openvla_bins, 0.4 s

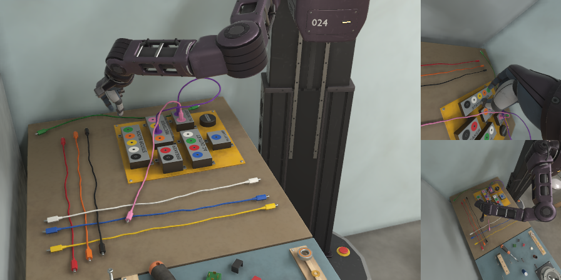R -231 -73 1269, 15 75 65, -69 -39 61, 13, tips 13 21 104, 12 58 105, 6 37 62, -8 34 56, -18 33 50. Base. Camera 829, -1 -84 -55

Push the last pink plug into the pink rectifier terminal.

129 130 125 128 128 128 43 128 128 128 128 128 128 128 128 128 128 128 128 128 128 128 123 125 131
